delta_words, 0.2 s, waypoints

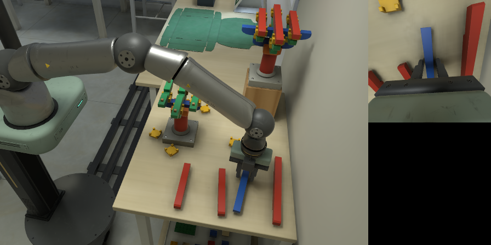R 196 752 533, 0 100 0, 95 0 -33, 31. Base. Camera 1524, 1 70 71, 100 -1 0

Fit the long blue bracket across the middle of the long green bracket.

R right 0 close 31 B500500500
